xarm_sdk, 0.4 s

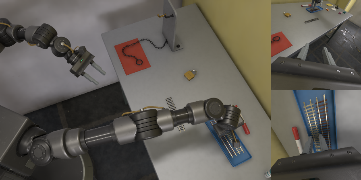R 469 -858 23, 18 -17 -97, -73 63 -24, 22. L 445 -269 114, -9 -85 -53, -99 11 1, 46. Camera -24 -724 1185, 39 24 -89, 42 -91 -6
right.set_servo_cartesian([468.8, -857.9, 23.3, -165.8, -0.6, -130.9])
right.set_gripper_position(168)
left.set_servo_cartesian([444.6, -268.7, 113.9, 179.4, -58.2, -95.7])
left.set_gripper_position(359)

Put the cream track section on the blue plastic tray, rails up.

right.set_servo_cartesian([450.3, -829.0, 81.1, -165.7, -0.6, -130.9])
right.set_gripper_position(354)
left.set_servo_cartesian([444.7, -268.8, 113.6, 179.4, -58.2, -95.7])
